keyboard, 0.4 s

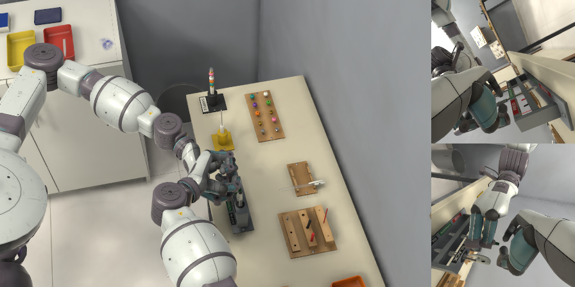R 18 1278 836, 89 43 18, -15 -10 98, 4, tips 24 40 133, 26 76 136, 9 54 91. L 12 1336 833, 97 11 -20, 19 5 98, 10, tips 24 -37 133, 26 -80 135, 9 -54 93. Base. Camera 2241, -3 81 59, 100 3 0

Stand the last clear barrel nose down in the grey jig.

R> d1 r6 middle 0 0 1 L> a5 w1
